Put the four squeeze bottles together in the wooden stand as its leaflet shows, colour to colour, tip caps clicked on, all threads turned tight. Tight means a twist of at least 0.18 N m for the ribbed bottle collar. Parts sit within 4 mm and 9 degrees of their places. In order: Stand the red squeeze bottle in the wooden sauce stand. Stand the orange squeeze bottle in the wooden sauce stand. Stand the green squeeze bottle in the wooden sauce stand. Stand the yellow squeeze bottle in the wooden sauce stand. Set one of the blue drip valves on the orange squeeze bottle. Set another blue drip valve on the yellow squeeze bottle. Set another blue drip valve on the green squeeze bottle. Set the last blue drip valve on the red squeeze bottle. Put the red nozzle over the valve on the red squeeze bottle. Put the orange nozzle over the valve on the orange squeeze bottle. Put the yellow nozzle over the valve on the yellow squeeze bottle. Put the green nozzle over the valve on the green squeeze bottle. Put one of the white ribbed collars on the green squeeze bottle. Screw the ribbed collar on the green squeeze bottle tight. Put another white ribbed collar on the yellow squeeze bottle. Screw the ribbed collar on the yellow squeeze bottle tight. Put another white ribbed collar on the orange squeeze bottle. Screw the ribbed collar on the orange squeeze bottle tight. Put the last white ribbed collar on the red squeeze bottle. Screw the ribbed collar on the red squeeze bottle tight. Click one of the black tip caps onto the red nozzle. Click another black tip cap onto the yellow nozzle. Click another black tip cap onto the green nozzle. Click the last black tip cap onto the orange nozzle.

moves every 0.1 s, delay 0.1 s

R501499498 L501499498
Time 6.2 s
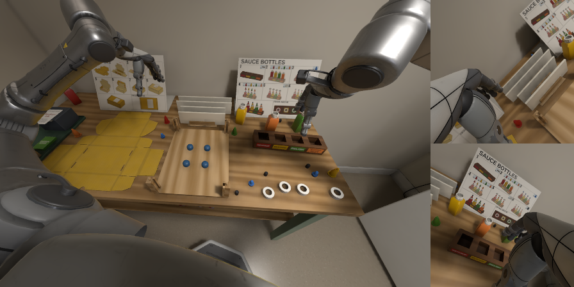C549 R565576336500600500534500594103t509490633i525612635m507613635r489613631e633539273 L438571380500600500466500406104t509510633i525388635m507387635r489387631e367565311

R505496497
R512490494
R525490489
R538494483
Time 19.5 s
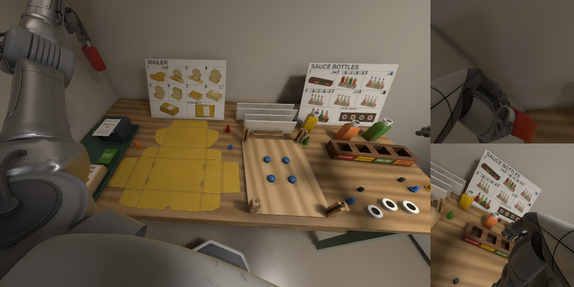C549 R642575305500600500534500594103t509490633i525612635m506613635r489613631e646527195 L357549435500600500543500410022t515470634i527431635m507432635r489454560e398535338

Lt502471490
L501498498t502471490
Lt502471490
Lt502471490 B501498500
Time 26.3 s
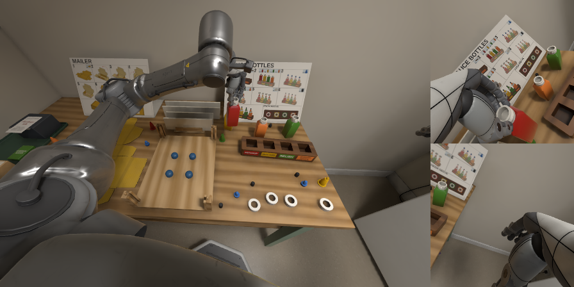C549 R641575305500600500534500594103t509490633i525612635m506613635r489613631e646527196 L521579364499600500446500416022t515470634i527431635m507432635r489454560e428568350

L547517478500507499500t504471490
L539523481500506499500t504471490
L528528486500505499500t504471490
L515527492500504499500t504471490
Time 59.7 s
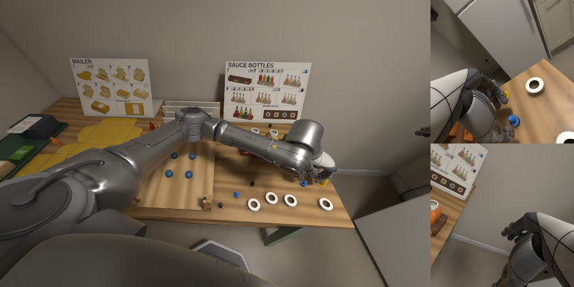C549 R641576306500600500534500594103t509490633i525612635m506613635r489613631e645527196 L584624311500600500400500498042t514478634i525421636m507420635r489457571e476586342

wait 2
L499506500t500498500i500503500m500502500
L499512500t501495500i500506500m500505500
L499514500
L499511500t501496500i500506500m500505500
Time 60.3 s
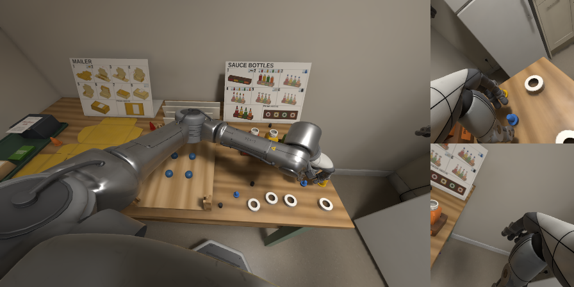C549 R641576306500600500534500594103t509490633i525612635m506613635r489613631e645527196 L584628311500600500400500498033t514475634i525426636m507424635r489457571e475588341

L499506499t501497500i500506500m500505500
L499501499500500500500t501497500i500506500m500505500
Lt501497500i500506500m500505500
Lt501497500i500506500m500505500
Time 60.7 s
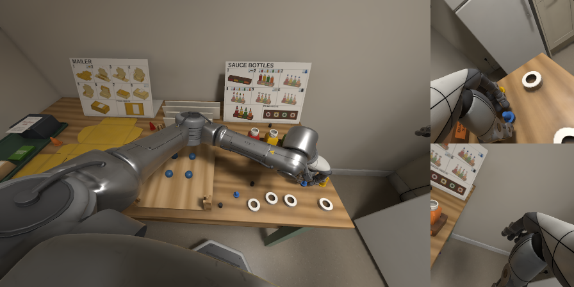C549 R641576306500600500534500594103t509490633i525612635m506613635r489613631e645527196 L584630311500600500400500498023t515471634i525433636m507430635r489457571e475589340

Lt501496500i500506500m500505500
Li500506499m500505500
Lt501496500i500506499m500505500
Lt501496500i500505500m500505500
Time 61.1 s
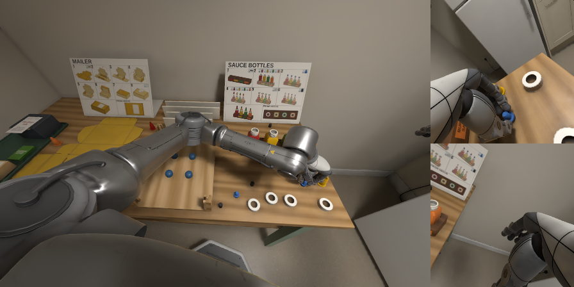C549 R641576306500600500534500594103t509490633i525612635m506613635r489613631e645527196 L584630311500600500400500498014t516467634i525440635m507436635r489457571e475589340

Lt501496500i500504500m500505500
Lt501496500i500503500m500505500
Lt500501500i500501500m500505500
Lt500497499i499502499m500501499
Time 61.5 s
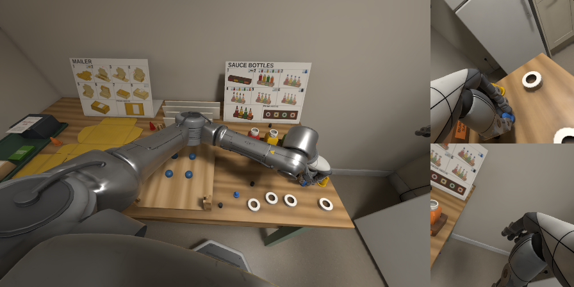C549 R641576306500600500534500594103t509490633i525612635m506613635r489613631e645527196 L584630311500600500400500498006t516464634i526443636m507442636r489457571e475589341

Lt500494498i499503498r500500497
Lt501494499i500502499
L499497500i500503499m499501499r500500497
L499487500t500496499m499503499r500499497
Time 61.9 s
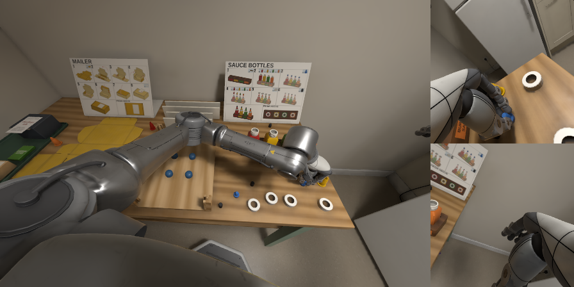C549 R641576306500600500534500594103t509490633i525612635m506613635r489613631e645527196 L584630311500600500400500498005t516463634i526443635m507441635r489457568e475589341

L499474500t500496499i499504499
L500461504500499500500t500496499r500499498
L502453509500498500500t500496499
L504453518500497500500t500495499r500500499
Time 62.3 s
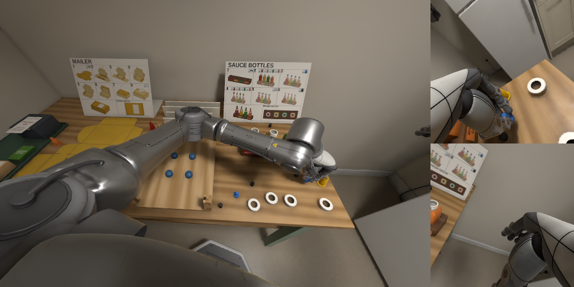C549 R641576306500600500534500594103t509490633i525612635m506613635r489613631e645527196 L585616313500600500400500497004t516463634i526445635m506442635r489455565e477580343

L507457526500497500500t500495499r500500499
L510465535500497500500t500495498
L513472541500497500500t500495498
L514479545t500494498r500499499
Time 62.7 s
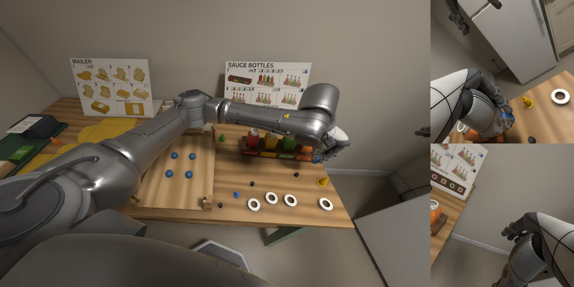C549 R641576306500600500534500594103t509490633i525612635m506613635r489613631e645527196 L588602325500600500400500493003t516463634i526445635m506442635r489455565e479569345

L514483545500498500500t500494499
L512487541501498499500t500494499
L510490535501498499500t500495499i499504499r500500499e509486498
L506498524t500495499e508491498
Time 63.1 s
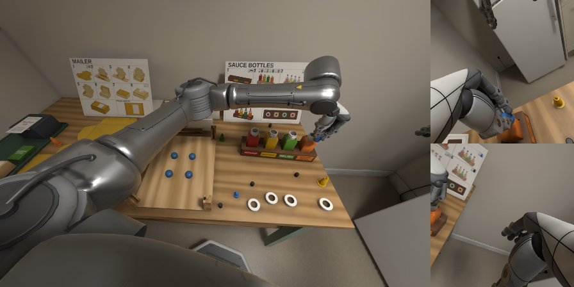C549 R641576306500600500534500594103t509490633i525612635m506613635r489613631e645527196 L594596343500600500400500491003t516463634i526444635m506442635r489454564e483562345

L504503515t499495498e506500497
L501504506t499494498
Lt499494498
Lt499494498
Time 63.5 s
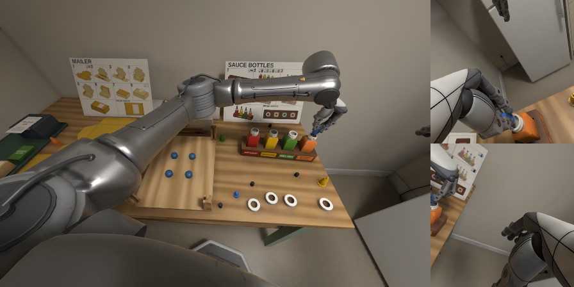C549 R641575305500600500534500594103t509490633i525612635m506613635r489613631e645527196 L596597348500600500401500490003t516463634i526445636m506442635r489455563e484562344

Lt499495498
Lt499495498
L498502499t499495499
L497505498t499494499
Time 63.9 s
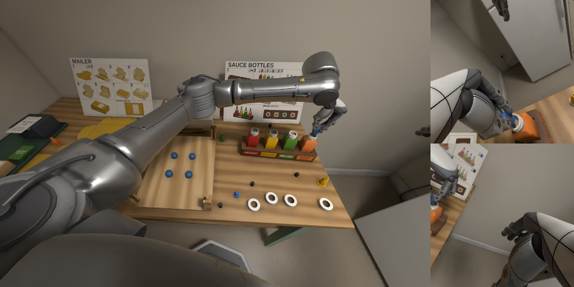C549 R641575305500600500534500594103t509490633i525612635m506613635r489613631e645527196 L596597348500600500401500490003t516463633i526445636m506442635r489455563e484563344

L498507498t499494499
L498507499t499494499
L499507499t499494498
L499507499t499494498
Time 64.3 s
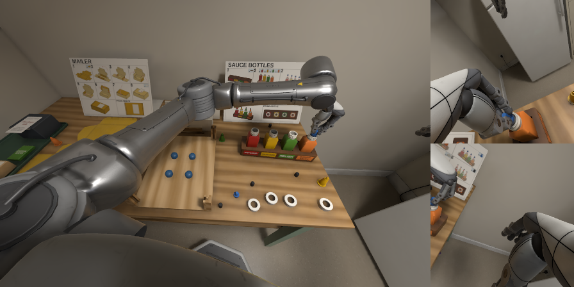C549 R641575306500600500534500594103t509490633i525612635m506613635r489613631e645527196 L596601348500600500401500490003t516463634i526445636m506442635r489455563e483565344

Lt499494498
L498501500t499495498i498504498
Lt499495498
Lt499494499
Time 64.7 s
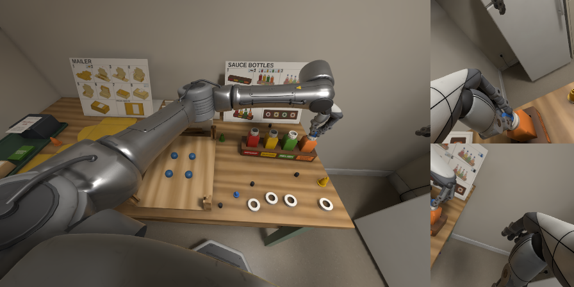C549 R641575306500600500534500594103t509490633i525612635m506613635r489613631e645527196 L596602348500600500401500490003t516463634i525445635m506442635r489455563e483566344

Lt499496499i499503499m500501500
Lt500498500i500501500
L498498499t500500499i501500500m500499500
Lt500501500i500499500
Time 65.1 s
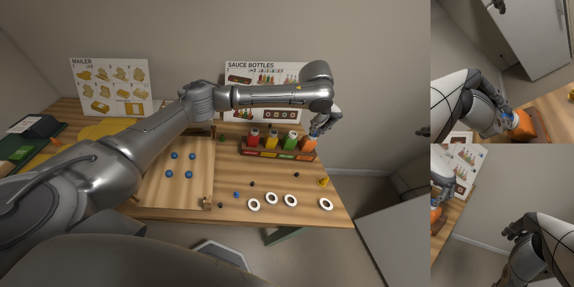C549 R641575306500600500534500594103t509490633i525612635m506613635r489613631e645527196 L596602348500600500401500490004t516463634i526444636m506442635r489455563e483566344

Lt500501500m500499500
L499499499t500501500i499499500m500499500
Lt500503500i500497500m500496500
Lt499506500i500491500m500491500r500501502
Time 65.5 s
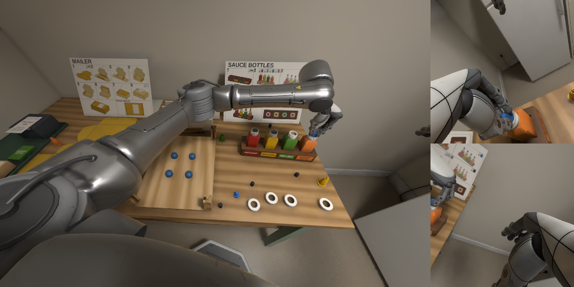C549 R641575306500600500534500594103t509490633i525612635m506613635r489613631e645527196 L596602348500600500401500490008t516465634i525443636m506440635r489455563e483565344

Lt498509500i500485500m500488500r500501505
Lt498509500i500485500m500489500r500501506
Lm500493500r500501505
Lt500502500r500501503
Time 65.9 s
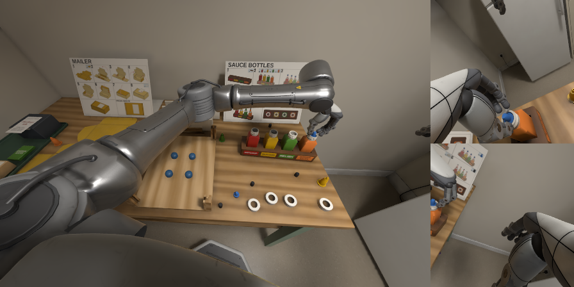C549 R641575306500600500534500594103t509490633i525612635m506613635r489613631e645527196 L596602348500600500401500490031t514475634i525428635m506428635r489456568e483565344

L498497500t500499500r500501502
L495487501500499500500t500498500
L490478503t500498500r500500501
L477481509500497500500
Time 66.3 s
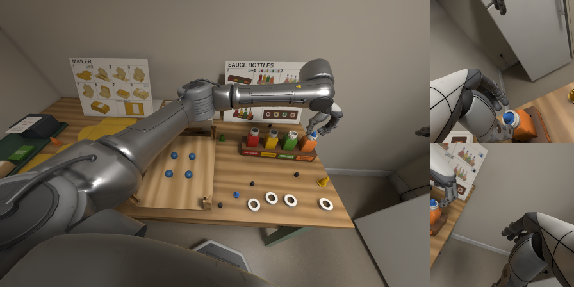C549 R641575306500600500534500594103t509490633i525612635m506613635r489613631e645527196 L595599348500600500401500489033t514474634i526425635m506426635r489457571e482563345

L464490515500494500500
L454499521500491500500
L448502524500490500500
L446504525499488500500e452506509
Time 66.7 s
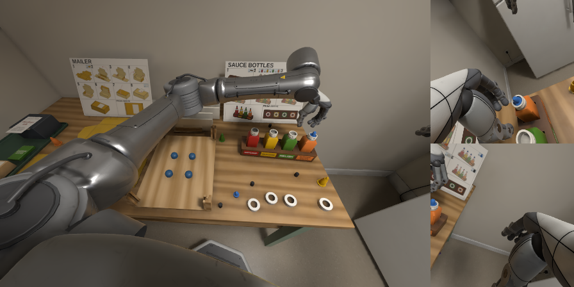C549 R641575306500600500534500594103t509490633i525612635m506613635r489613631e645527196 L580595356500600501402501480032t515474634i526425635m506426635r489457571e466565350

L446504524499487500500e452504507
L446504524500487501500
L446504524500486501500
L446504525500486501500
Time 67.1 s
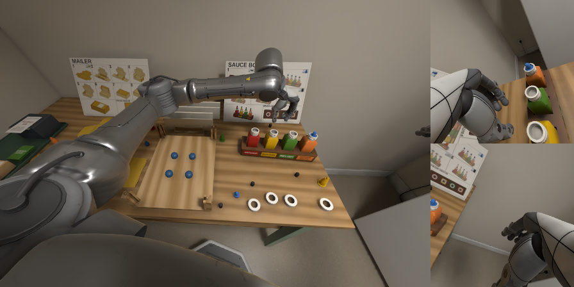C549 R641575305500600500534500594103t509490633i525612635m506613635r489613631e645527195 L556597367501600501409501459032t515474634i526425635m506426635r489457571e445567352

L446505525500485501500
L446505525500485501500
L447504526499484500500
L448504528500484500500
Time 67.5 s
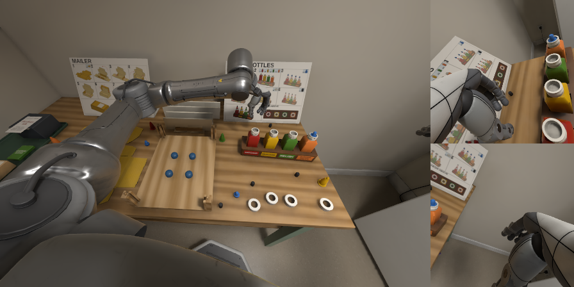C549 R641575305500600500534500594103t509490633i525612635m506613635r489613631e645527195 L537599377500600501418501443032t515474634i526425635m506426635r489457571e427569350

L449504529500484501500
L450505531500484501500e470496492
L452504534500484500500
L455504537500484500500
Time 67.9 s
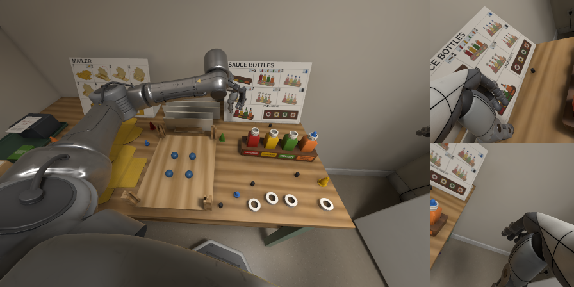C549 R641575305500600500534500594103t509490633i525612635m506613635r489613631e646527195 L517601390500600500433500425032t515474634i525425635m506426635r489457571e413568346

L459504540500484501500
L465504546500485501500
L474504550501485500500
L487503553501486500500
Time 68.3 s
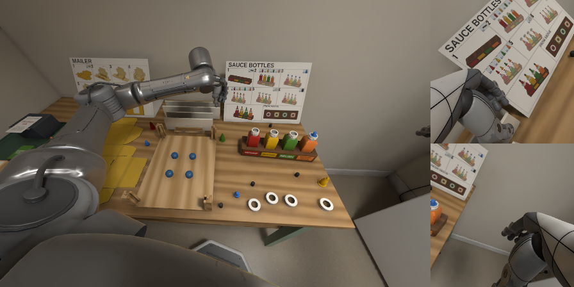C549 R642575305500600500534500594103t509490633i525612635m506613635r489613631e646527196 L501603408500600499452499413032t515474634i525425635m506426635r489457571e411568345

L498502555501486500500
L506502556501487501500
L509504553502488501500e551494513
L508511542502490501500
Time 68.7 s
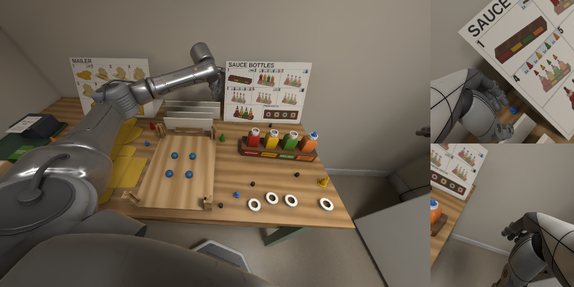C549 R641575305500600500534500594103t509490633i525612635m506613635r489613631e645527195 L501606434500600498472498404032t515474634i525425635m506426635r489457571e428567350

L505520529502491500500
L503531515502493500500
L501537505502494500500
L500534500502496500500
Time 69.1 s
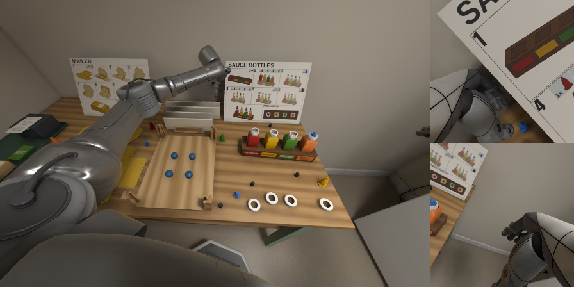C549 R641575305500600500534500594103t509490633i525612635m506613635r489613631e645527195 L502617442500600499482499402032t515474634i525425635m506426635r489457571e438572351

L500525498
L500513498501499500500
hold
hold
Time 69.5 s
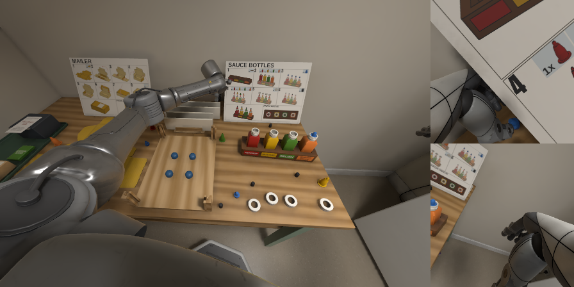C549 R641575305500600500534500594103t509490633i525612635m506613635r489613631e645527195 L502624442500600500485500401032t515474634i525425635m506426635r489457571e439576350

hold
L498506498t500497500i500504500m500503500
L497513496t501496500i500505500m500505500
L497514497t501496500i500505500
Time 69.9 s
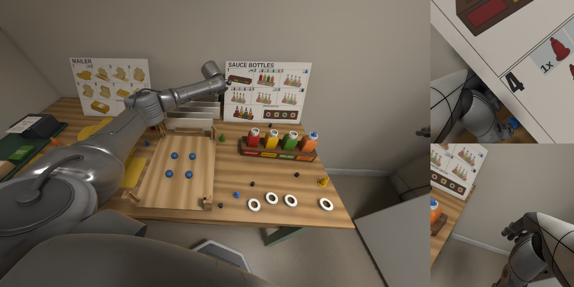C549 R641575305500600500534500594103t509490633i525612635m506613635r489613631e645527195 L502626442500600500485500401029t515472634i526427636m506427635r489457571e438578349

L498510498t501496500i500505500m500505500
L499506499i500505500m500505500
Lt500497500i500505500m500505500
L499499499t500497500i500506500m500505500
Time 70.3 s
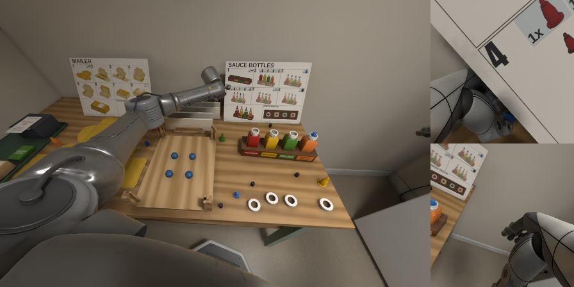C549 R641575305500600500534500594103t509490633i525612635m506613635r489613631e645527195 L502630441500600500485500401017t516467634i526434636m506434635r489457571e438579349

Lt501496500i500506500m500505500
Li500506500m500505500
Lt501496500i500506500m500505500
Li500505500m500505500
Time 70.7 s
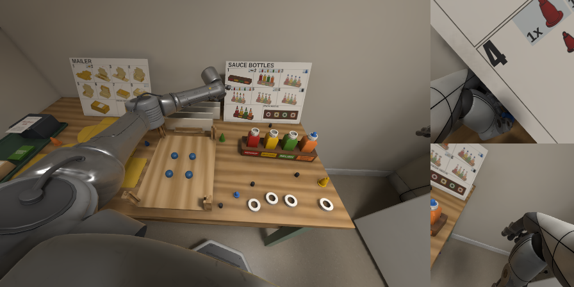C549 R641575305500600500534500594103t509490633i525612635m506613635r489613631e645527195 L502630441500600500485500401007t516464634i526441636m506440635r489457571e438579349

Lt500501500i500503499m500503500
Lt500496499m500501499r500500499
Lt501493498i499502499m500501498r500500497
Lt501491498i499503499m500502498
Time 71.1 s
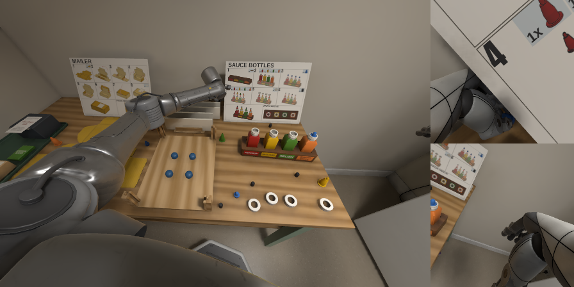C549 R641575305500600500534500594103t509490633i525612635m506613635r489613631e645527195 L502630441500600500485500401004t516463634i526443636m506442635r489457570e438579349

Lt501493498r500500497
L499496499t500494499m500504499r500500497
L499485499t500497499i499503499m500503499r500500497
L498470499500502500500t500497499r500499498
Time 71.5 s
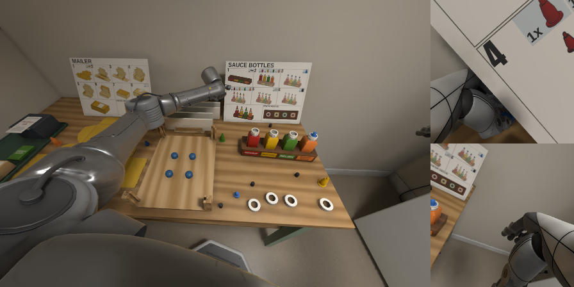C549 R641575305500600500534500594103t509490633i525612635m506613635r489613631e645527195 L502629441500600500485500401003t516462634i526443636m507442635r489457567e438578349

L498456497500505500500t500496499e493477504
L498447494500507500500e490470505
L497445487500509499500
L495450478499511500500t500494498r500499499
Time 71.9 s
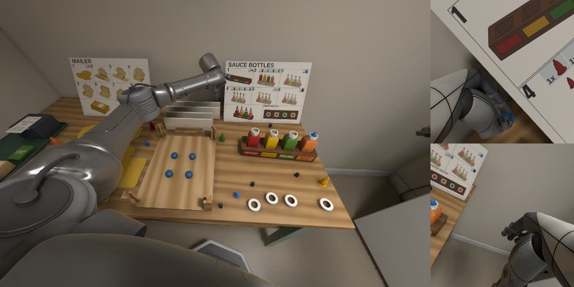C549 R641575305500600500534500594103t509490633i525612635m506613635r489613631e645527195 L502611440500600501477501403004t516463634i526444636m507442635r489456565e432568351

L492462467499511500500t500494498
L493475458499511500500t500493498r500499498
L499488451499512500500t500494499i499503499m500503499
L508495447499514500500t500494499
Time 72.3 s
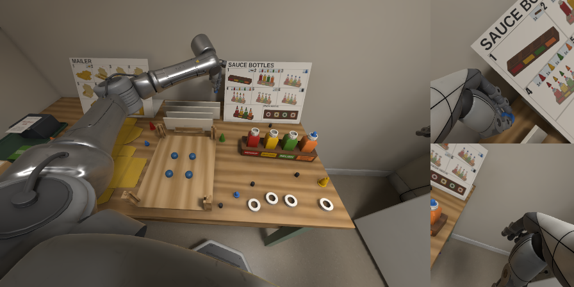C549 R641575305500600500534500594103t509490633i525612635m506613635r489613631e646527195 L500597423500600501460501408003t516462634i526443636m507442635r489455563e418564348

L518498447499515500500t500494499e487501496
L526498449498515500500e497500499
L532498452498514500500e506501502
L535498454498514499500e512501504
